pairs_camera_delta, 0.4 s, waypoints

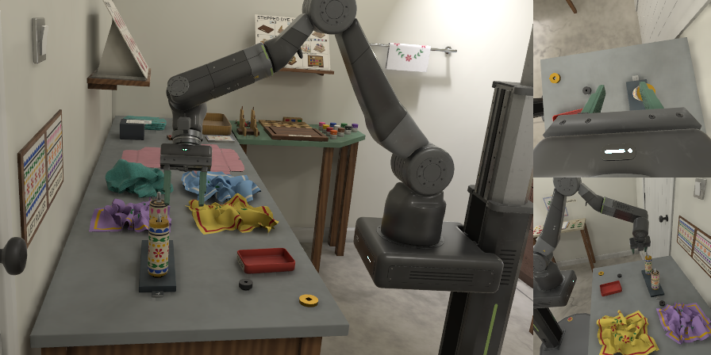R -178 48 1172, 0 96 -27, -99 -4 -15, 62. Base. Camera 592, 8 -96 -28

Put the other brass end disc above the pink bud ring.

position x=+150 y=+63 z=-7 rotation rx=+0.0 ry=+0.5 rz=+0.2 | base forward=+0 left=+0 turn_left=+0.0
